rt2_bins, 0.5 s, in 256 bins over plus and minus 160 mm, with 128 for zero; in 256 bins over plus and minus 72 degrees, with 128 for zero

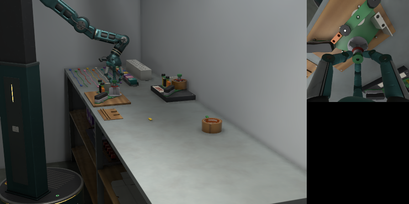R 262 -401 908, 0 0 -100, 88 -48 0, 30, tips 0 -24 152, 20 12 153, -21 12 153. Base. Camera -2024 -1818 1526, 86 43 -27, 45 -89 0

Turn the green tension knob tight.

0 129 127 128 128 127 230 201 128 128 128 128 128 128 128 128 128 128 128 128
